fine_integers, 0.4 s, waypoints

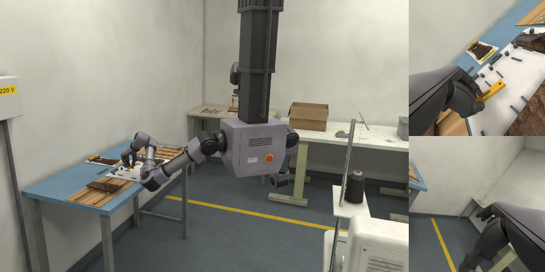R 548 -300 131, 47 0 -88, 88 0 47, 96, tips 15 -12 123, 26 105 124, 5 106 125, -16 106 122, -40 102 103. L 497 566 58, 0 0 -100, -72 -69 -1, 11, tips 15 -33 124, 21 -59 125, 5 -58 126, -12 -42 56, -28 -40 52. Base. Camera -1345 678 773, 92 -29 -28, -30 -95 1
54782,-29981,13138,19466,19476,4895,9600,1504,-1207,12306,2592,10544,12443,500,10634,12532,-1610,10620,12174,-3973,10203,10318,49727,56561,5832,-28861,12299,-42,1059,1513,-3277,12432,2149,-5882,12499,500,-5790,12559,-1170,-4215,5629,-2761,-3958,5157,0,0,0

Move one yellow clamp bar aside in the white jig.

54844,-29993,13096,19509,19486,4798,9600,1499,-1201,12307,2592,10539,12445,500,10631,12533,-1610,10615,12175,-3972,10200,10320,47296,58164,5632,-29674,10323,-19,0,1756,-5253,11753,2049,-4932,12168,500,-4838,12130,-1147,-4144,5668,-2729,-3931,5215,32,-27,-5
